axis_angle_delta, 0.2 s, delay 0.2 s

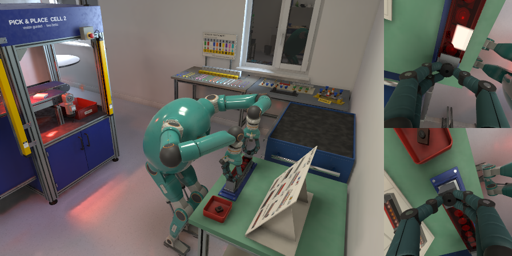R 441 -253 99, 1 1 -100, -94 34 -1, 17, tips 0 -17 145, 12 17 146, -12 17 146. L 431 12 99, 0 0 -100, -97 -26 0, 16, tips 0 17 144, 12 -19 146, -12 -14 146. Base. Camera 773 -1204 874, -45 77 -46, 86 51 1

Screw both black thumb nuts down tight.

right position: 0.0 -0.1 0.0; rotation: 0.00 0.00 -1.00 9.9; gripper: 0.2; thumb: 0.0 3.2 -1.9; index: 0.0 -2.6 -1.2; middle: 0.0 -2.3 -1.1
left position: 0.2 -0.1 0.0; rotation: -0.04 -0.04 -1.00 9.5; gripper: 0.1; thumb: 0.0 -3.1 -1.8; index: 0.0 2.8 -1.2; middle: 0.0 2.3 -1.1
base: 0.0 0.0 0.0
